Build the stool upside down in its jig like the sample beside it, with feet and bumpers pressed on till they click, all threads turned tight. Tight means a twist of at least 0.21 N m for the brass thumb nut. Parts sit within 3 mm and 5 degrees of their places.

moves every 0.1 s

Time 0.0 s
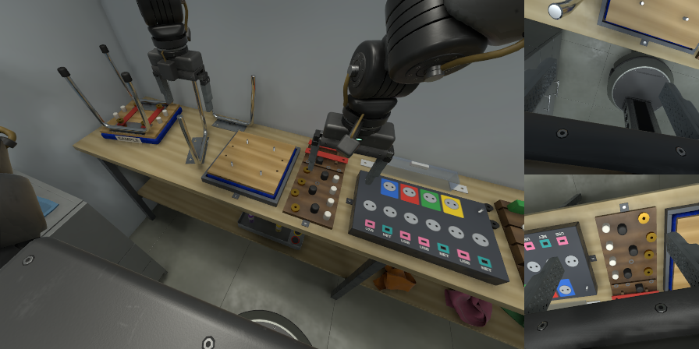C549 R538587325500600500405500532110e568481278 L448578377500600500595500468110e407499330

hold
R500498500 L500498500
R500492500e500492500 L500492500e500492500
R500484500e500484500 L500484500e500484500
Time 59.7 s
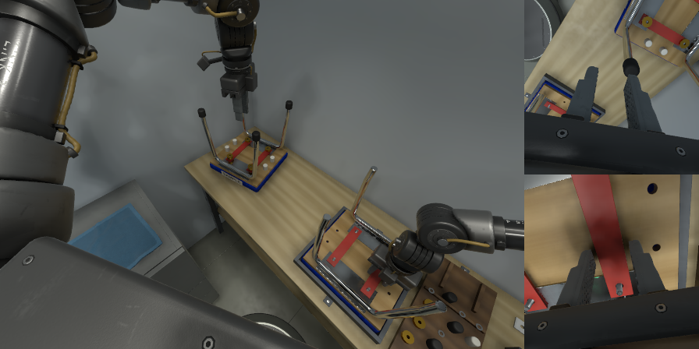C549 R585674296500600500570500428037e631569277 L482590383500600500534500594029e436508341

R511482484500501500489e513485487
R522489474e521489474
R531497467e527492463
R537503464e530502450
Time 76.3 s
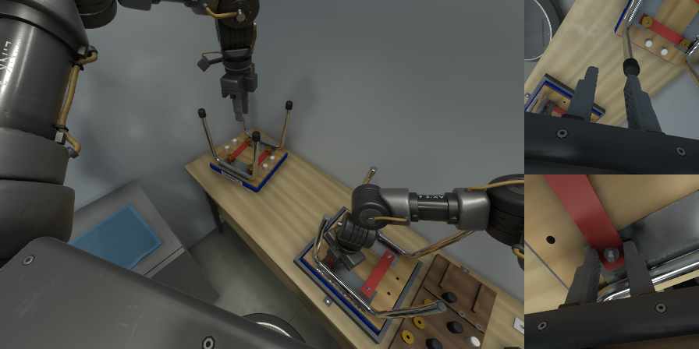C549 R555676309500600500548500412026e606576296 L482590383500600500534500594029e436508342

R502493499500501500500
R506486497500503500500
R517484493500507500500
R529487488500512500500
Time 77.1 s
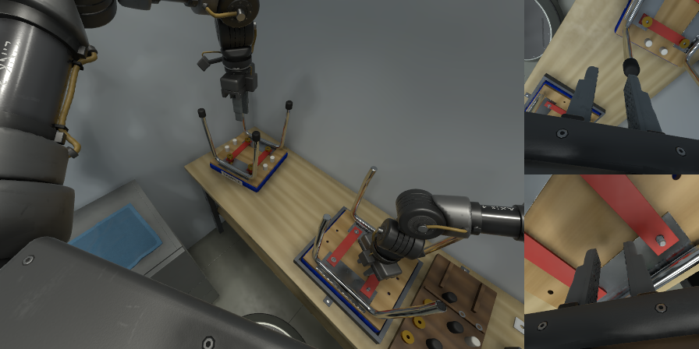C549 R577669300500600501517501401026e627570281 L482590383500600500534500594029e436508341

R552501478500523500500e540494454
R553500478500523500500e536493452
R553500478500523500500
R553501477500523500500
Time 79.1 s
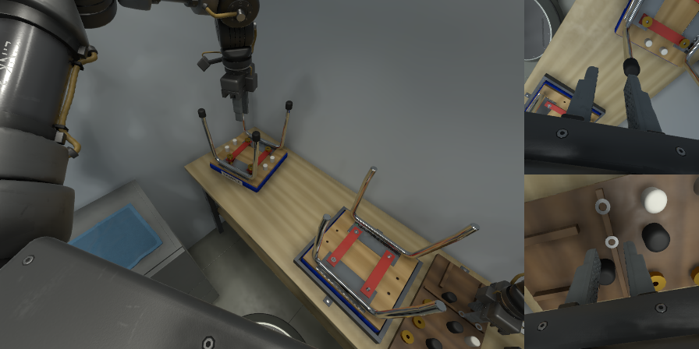C549 R642676273500600500427500431026e653565228 L482590383500600500534500594029e436508342

R499517501
R500516500
R500513500
R500509499
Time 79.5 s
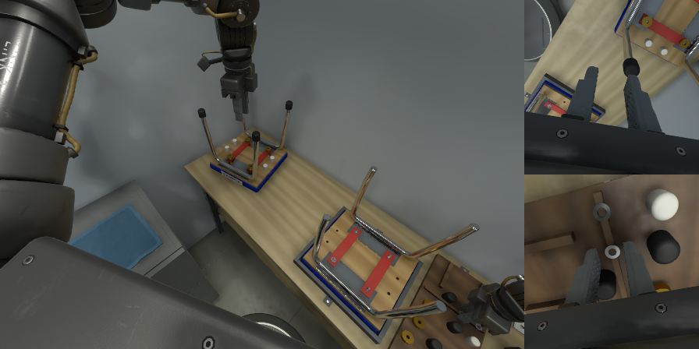C549 R642683273500600500427500431026e652569231 L482590383500600500534500594029e436508341

R499506500
hold
hold
R500500500500500500486
hold
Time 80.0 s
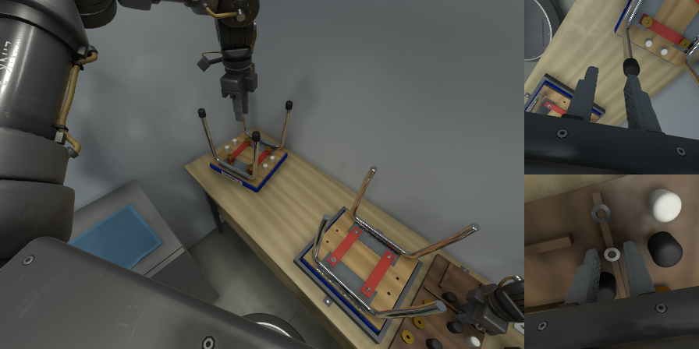C549 R642684274500600500427500431026e652570231 L482590383500600500534500594029e436508341

hold
hold
hold
hold
R500492500
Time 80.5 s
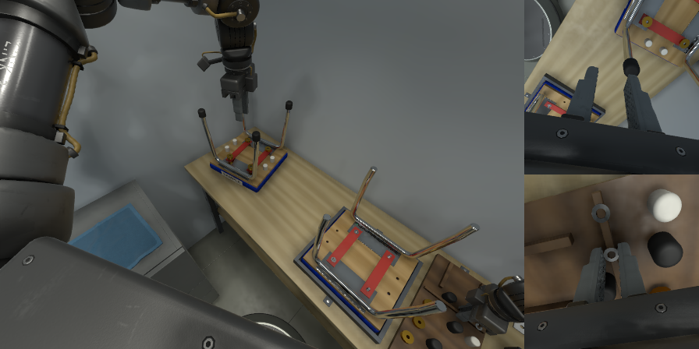C549 R642684273500600500427500431015e652570231 L482590383500600500534500594029e436508341

R498484500
R492480503
R484480506500499500500
R471484512500498500500e499494513
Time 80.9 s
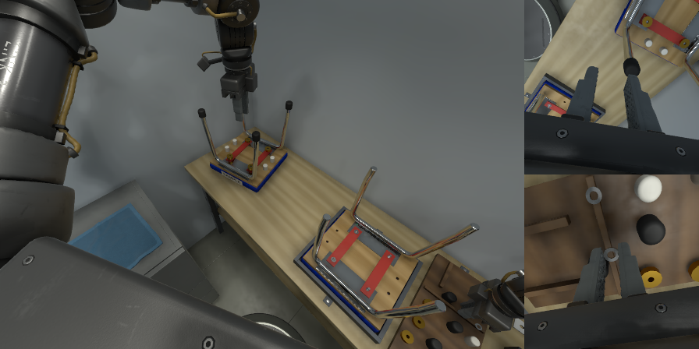C549 R638676275500600501428500431015e653567230 L482590383500600500534500594029e436508342

R460490517500498500500e496498525
R454494519499497500500
R452495520499497500500
R451496521500497500500
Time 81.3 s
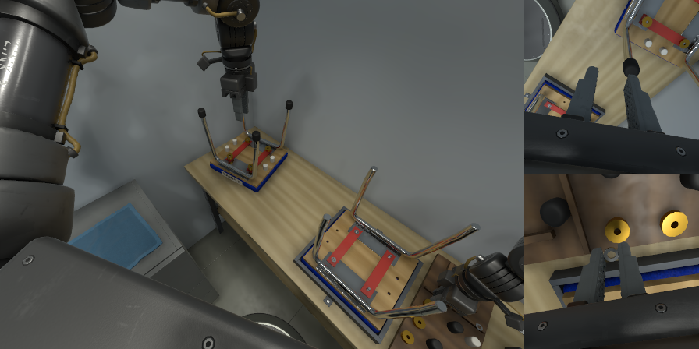C549 R619673283500600500431500428015e650567242 L482590383500600500534500594029e436508341

R452495521500497500500
R456489522500497500500e483501541
R461483525500496501500e483492540
R472480530500496501500e484489535
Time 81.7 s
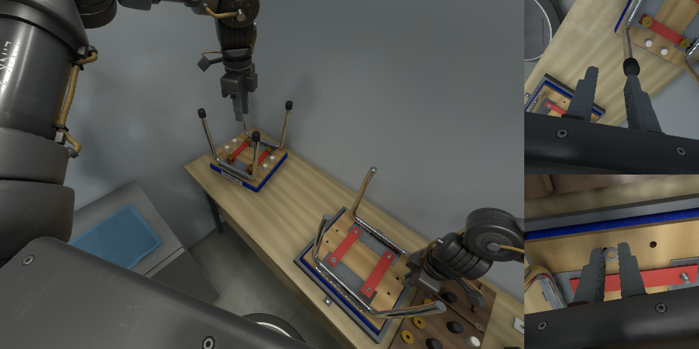C549 R601668293500600500435500424015e643568259 L482590383500600500534500594029e436508341

R483480534500496500500
R495487537
R503496537500498500500
R507504529
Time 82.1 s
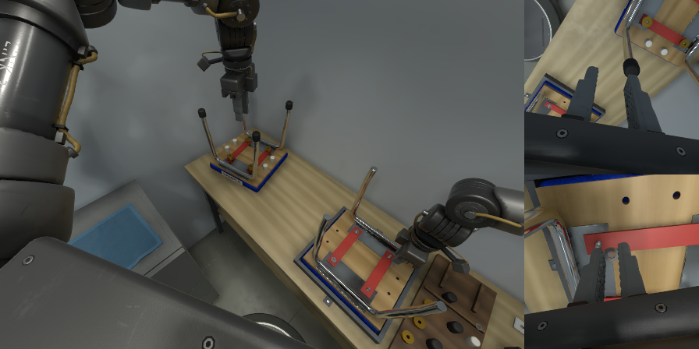C549 R599664308500600500438500422015e637565270 L482590383500600500534500594029e436508341

R506507520
R503505510
hold
hold
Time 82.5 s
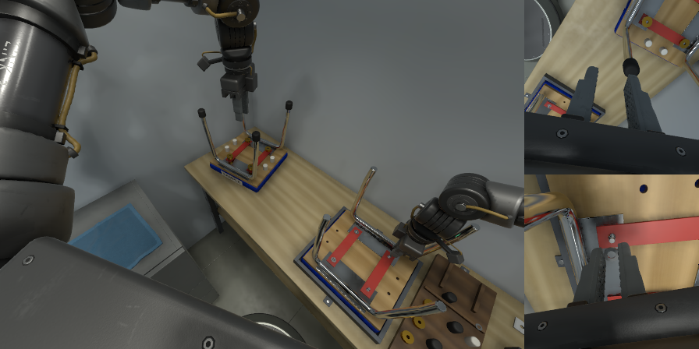C549 R600665312500600500438500422015e635566272 L482590383500600500534500594029e436508341

R500500499
hold
hold
R500505500
R500510499
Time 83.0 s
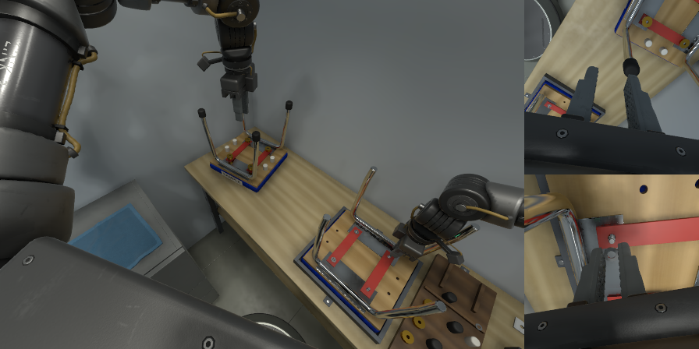C549 R600666312500600500438500422015e635566272 L482590383500600500534500594029e436508341

R500514499
R501516499
R501515500
R500512500
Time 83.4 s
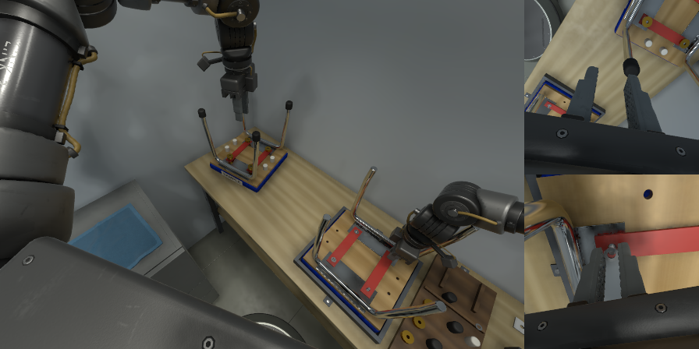C549 R601672312500600500438500422015e634570272 L482590383500600500534500594029e436508341

R499509500
R500507500
R500504500
hold
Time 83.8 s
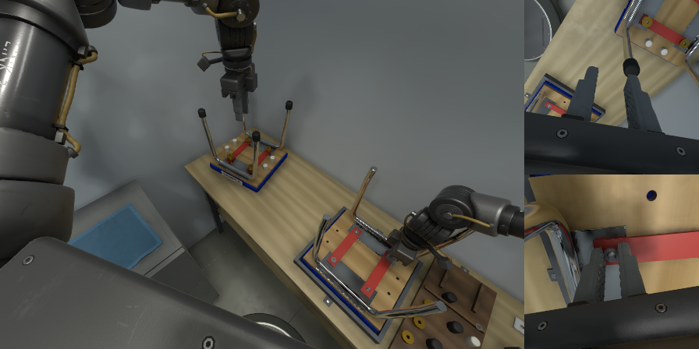C549 R601675312500600500438500422015e634572273 L482590383500600500534500594029e436508341

hold
hold
R500500500500500500511
hold
hold
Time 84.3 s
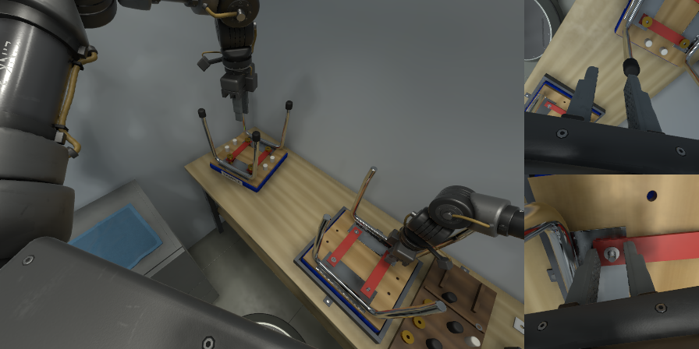C549 R601675312500600500438500422026e634573273 L482590383500600500534500594029e436508341

hold
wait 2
R499493498e502492500
R498486494
R495482485500501500500
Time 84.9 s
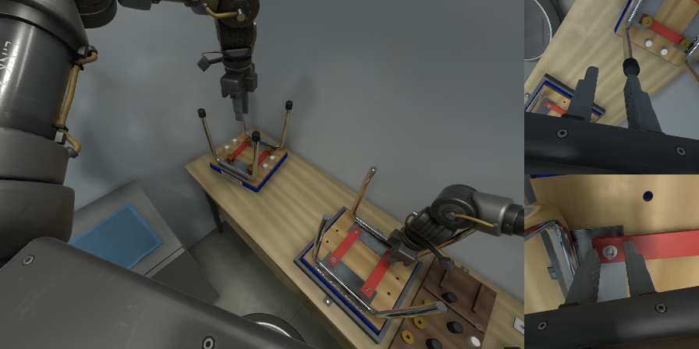C549 R600674311500600500438500422026e634570272 L482590383500600500534500594029e436508341

R492484474
R496490464500502500500
R504496460500503500500
R520501461500504500500
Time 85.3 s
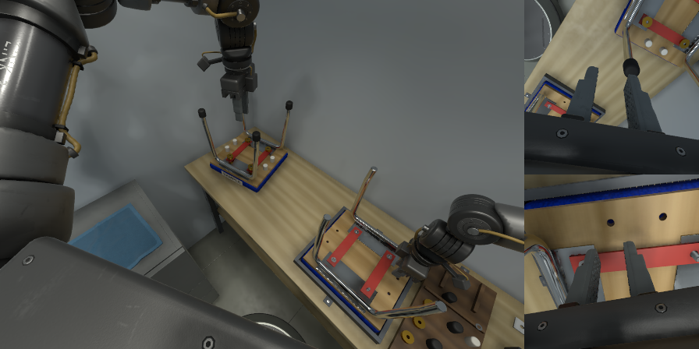C549 R599668297500600500435501424026e640568264 L482590383500600500534500594029e436508341

R534503466500505500500e522495459
R543504469499506501500
R547504471499506501500
R547503473500505500500
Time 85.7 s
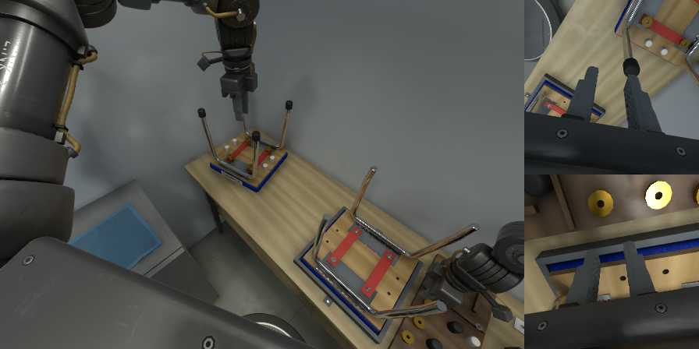C549 R616670284500600500429500429026e649566245 L482590383500600500534500594029e436508341

R547502473500503500500
R549501472500502500500
R548501473e507491462
R545502475
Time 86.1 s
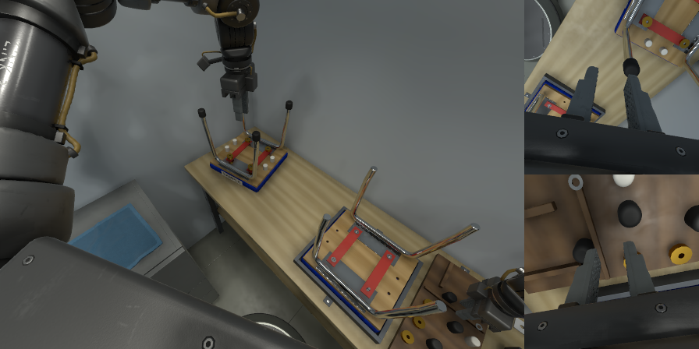C549 R636670273499600500427500432026e654563227 L482590383500600500534500594029e436508342

R540503478
R530506483
R519508490
R508506496
